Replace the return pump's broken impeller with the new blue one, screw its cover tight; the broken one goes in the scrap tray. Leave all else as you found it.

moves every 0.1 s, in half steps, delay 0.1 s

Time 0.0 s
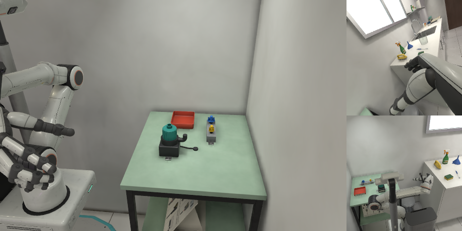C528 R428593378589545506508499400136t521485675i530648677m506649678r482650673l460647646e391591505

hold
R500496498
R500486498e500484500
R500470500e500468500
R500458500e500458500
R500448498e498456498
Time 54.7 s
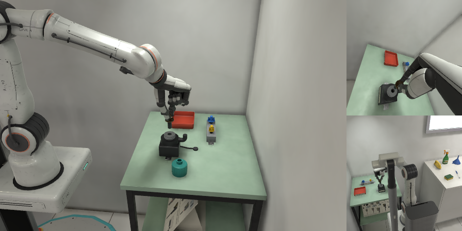C528 R496619475504600505558494581000t521549676i523576678m509563590r486560580l469559573e379527438

R524504596500486500500t503520493i504480492m500501499
R525506600502484498500t503524492i504476490
R525508602502484498500t504527490i505473488
R525518598502486500500t505530489i506470487
R524528596504486500500t504531488i506469485
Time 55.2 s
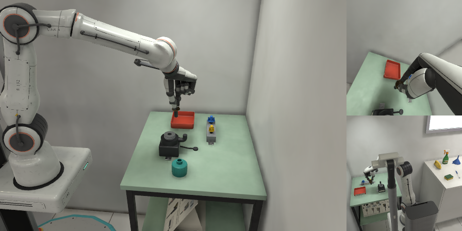C528 R503620501502600504546496589000t521549676i523576678m509565589r486561579l468559572e394530443

R524538590504486498500
R522544586504488498500
R519546579504490498500
R516544569504490498500
R512532549504492498500
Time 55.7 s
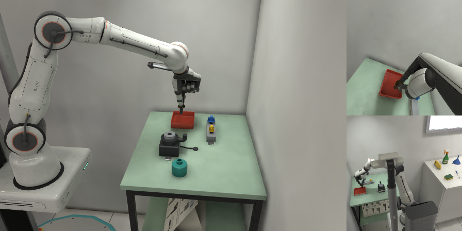C528 R510631526501600504535496594000t521549676i524576678m509565589r486561579l468559572e411536453

R509520529
R503508514502498498500
Rt505529489i505471487
Rt504522493i504478491m500500499r500501499l501501500
Rt503515496i502486495l500501499
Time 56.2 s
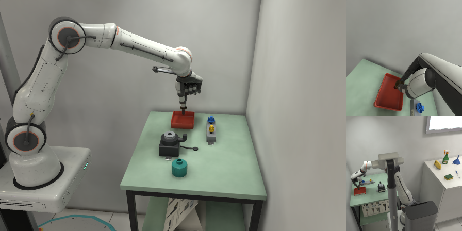C528 R512637534501600505530495595000t521549676i524576678m509565589r486561579l468559572e416540457

R498498498502500498500t503514496l501500500
Rr499500500
R498502496m500500501
R497514490
R497526488
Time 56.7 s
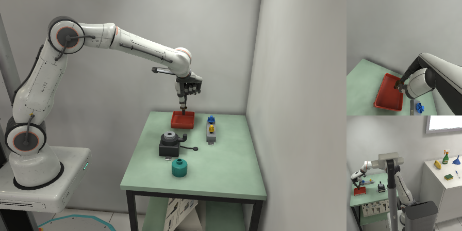C528 R512637534502600505530494595001t522548676i523577678m509565588r485562579l469560572e416540457

R499532488
R497532490
R497524492
R498514496
R498504498
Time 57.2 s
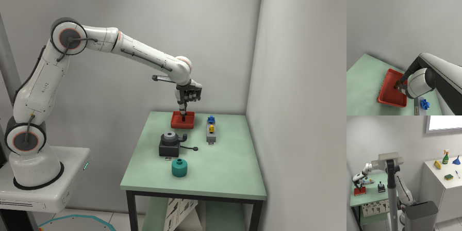C528 R512645532502600506530494595001t522548676i523577678m509565589r485562579l469559572e418541457

hold
R498498498
hold
Rt501508498i501492498
Rt500501500i500499500l500500501
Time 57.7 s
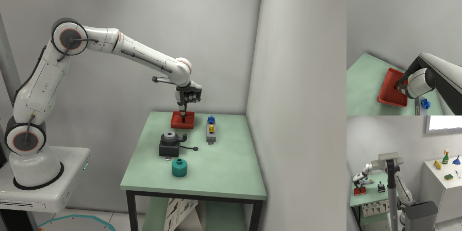C528 R512646532502600506530494595001t522548676i523577678m509565589r485562579l469559572e418541457

R498498498500498500500t500499500i500501500l500500501
Rt500498500l501500500
R498498498i500502499l501500500
Rt501498500i500503500
R498490498t500492500i498513500m500500503r500499502l500499502
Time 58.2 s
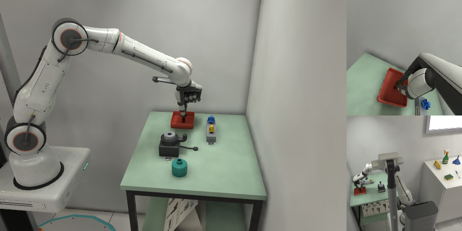C528 R512646532502600505530494595005t521546677i523578679m509565589r485562579l468560572e418541457

R498478498t500487500i498517500m500498509r501497508l501497507
R502464498500502500500t500484500i499519499m500495509r500498505l501498505
R509452493500504500500t500485500i499516500m500499507r500498509l501498507
R529452483500506500500t500492500m500502505r500498507l500500504
R558466471500508500500t500498500m500501507l500501504
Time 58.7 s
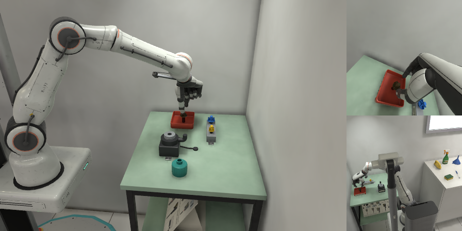C528 R514638531502600505532494595034t521527677i521603678m509562599r486558588l469556580e417540456

R577490463500512500500t500502500m500499505r500500503l501500502
R585502461502512500500m500500502r500500502l501500502
R581504463502512500500m500500501
R569506468500510498500l501499501
R552506475500508498500l501499501
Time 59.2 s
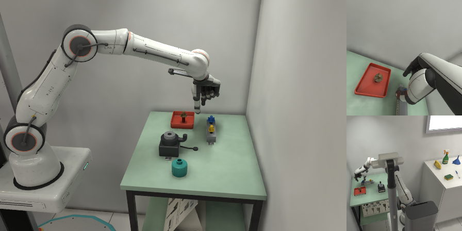C528 R533636522501600506540494591035t521528677i521605678m509562604r486557593l469557583e427547455

R534504481500506498500
R519500488500504498500
R508498495
hold
R498498498
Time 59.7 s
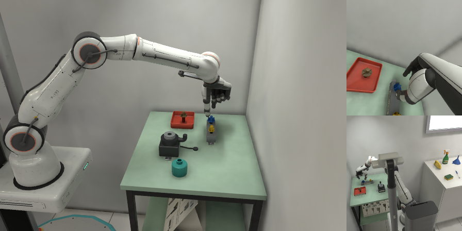C528 R542638518502600505545494589035t521528677i521605678m509562605r486557594l470556584e433552455

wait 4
R498496498
hold
hold
hold
R502508496t500506500i500493500
R505518494
R505524494t500505500i500493500
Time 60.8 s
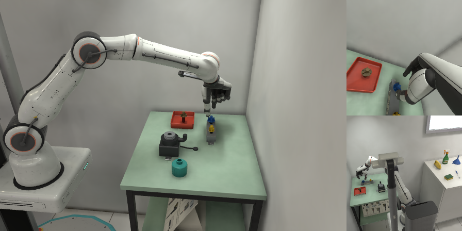C528 R542638518503600505545494589033t521529677i521604679m509562605r486557594l470556584e433552455

R504522496t500504500i500493500
R500520498t500504500i500493500
R498516498t500504500i500492500
R498508498t500505500i501492500
Rt500505500i501492500
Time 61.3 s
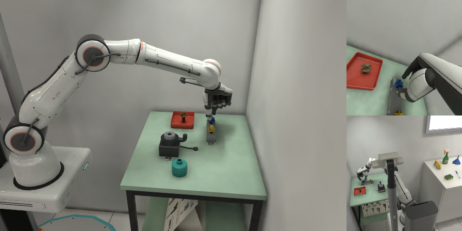C528 R543645517502600505545494589019t522537677i522592679m509562605r486557594l470556584e435554455

Rt500505500i501492500
Rt500505500i501493500
Rt500505500i501493500
Rt500505500i501493500
Rt499506500i500492499
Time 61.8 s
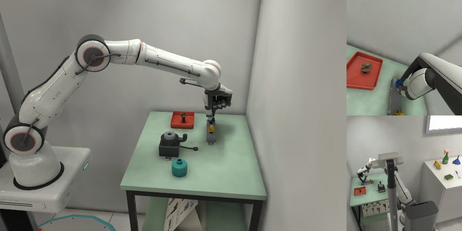C528 R543645517502600505545494589006t522544677i523581679m509562605r486557594l470556584e435554455

Rt500506500i500498499
Rt500504499i501494498
Rt501510497i502488496m500500497r500500497l500500498
Rt501514495i503481494m500499495r500500496l501500496
Rt502517494i503481493r500500496
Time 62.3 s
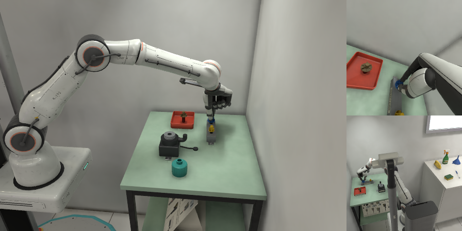C528 R543645517502600505545494589001t521547677i523577679m509562605r486557593l470556584e435554455

Rt502518494i503481493m500500495r500500496l501501496
Rm500500495r500500496l501501496
Rt502518495i503482494r500501496
Rm500500496r500501496l500501497
Rm500500496r500501496l500501497
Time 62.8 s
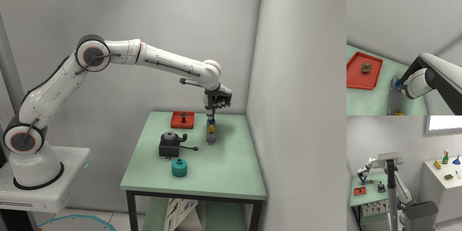C528 R543645517502600505545494589000t521547677i523575679m509561596r486557586l470557577e435554455

hold
R498496498m500501496r499501497l500501497
R498490498
R498480498r499502498l500501498
R498466498m500502498r500502498l500501499
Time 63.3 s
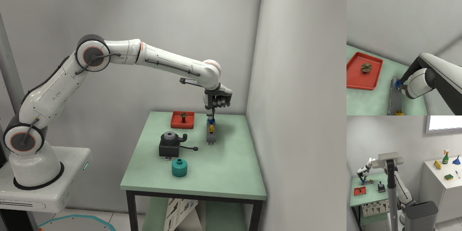C528 R543644517502600505545494589000t521547677i523575679m509562590r486558581l469559573e435553455

R498454498
R496442496
R491434493
R476432478500502500500
R456440460500504500500
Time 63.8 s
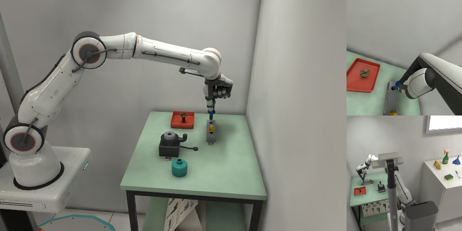C528 R543632517503600505545494589001t521547677i523575679m509564589r486560580l469560572e432551454

R439452443500506500500
R428466434500508500500
R423474426500508502500
R421478425498506502500
R419486425498506502500
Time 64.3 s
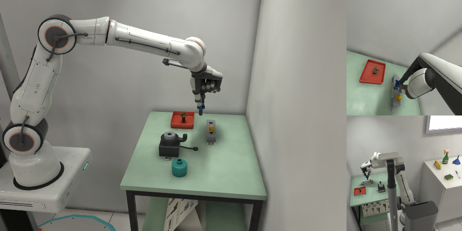C528 R527620502504600506550493586001t521547677i523575679m509564589r486560580l469560572e413536446

R419490425498508502500
R421496424498508504500
R421500424498506504500
R426502430498506504500
R437502439498506502500
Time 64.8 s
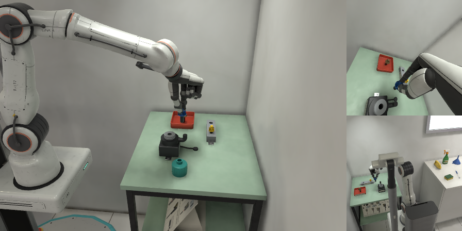C528 R506618482505600506556492582001t521547677i523575679m509564589r486560580l469560572e389528439

R454502456498504502500
R467502471
R485502485
hold
R500500500498500502500
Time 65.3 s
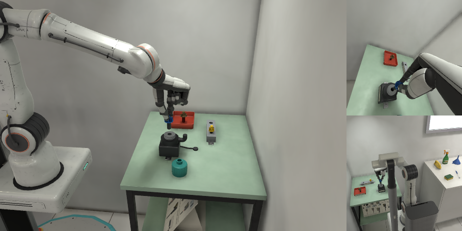C528 R495618472505600506559493580001t521547677i523575679m509564589r486560580l469560572e377527437

hold
R498498498t503518495r499501499
R498500498
R502508500
R504518502
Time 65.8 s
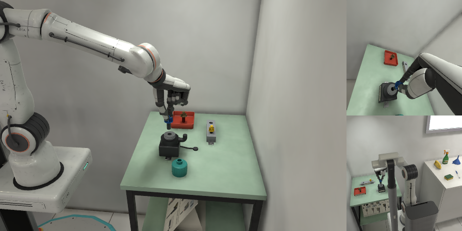C528 R495618472504600505559494580001t521547677i523575679m509564589r485560579l469560572e377527437

R502522502
R502520500
R500516500
R498514498
R498514498
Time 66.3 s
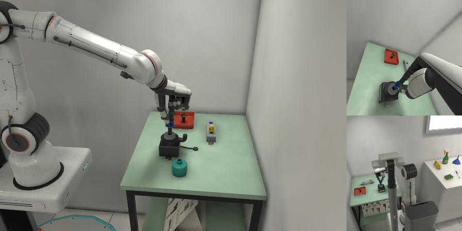C528 R496624472504600505559494580001t521547677i523575679m509564589r485561579l469560572e380527438

R500512498
hold
hold
hold
R498510500
R498520500
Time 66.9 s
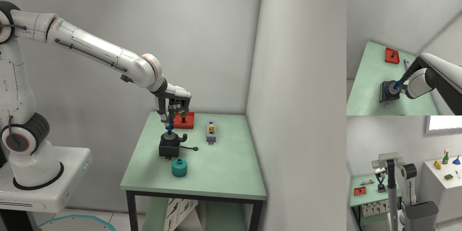C528 R496626472504600505559494580001t521547677i523575679m509564589r485561579l469560572e381527438

R498526498
R500526498
R500524498
R500518500
R498514498
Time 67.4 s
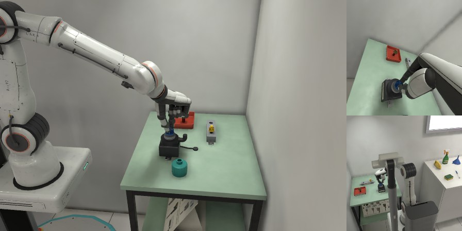C528 R496633472503600505559494580001t521547677i523575679m509564589r485561579l469560572e383528438

R498512498500500498500
hold
hold
R500506498
R500500498t504518495i503483494r500501500
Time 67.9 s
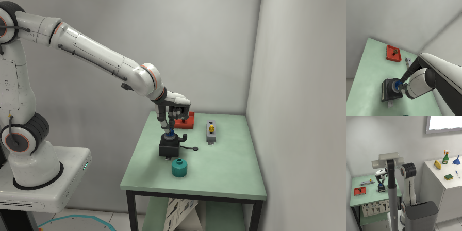C528 R496633472504600505559493580001t521547677i523575679m509564589r485561579l469560572e383528438

R500498500
R498496500
hold
hold
hold
R500500498t501510497i501491497
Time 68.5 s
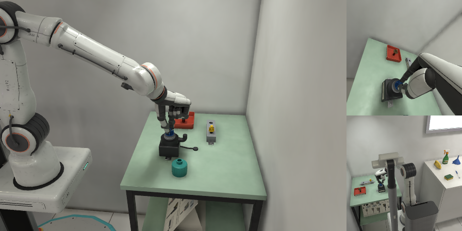C528 R496633472504600505559494580002t522547677i523575679m509564589r486561579l469560572e383528438

R500500498500498500500t499500500i500499500
Rt500499500i500501500
Rt500498500i500501500
Rt500498500i500502500
R498496498t500497500i500502500
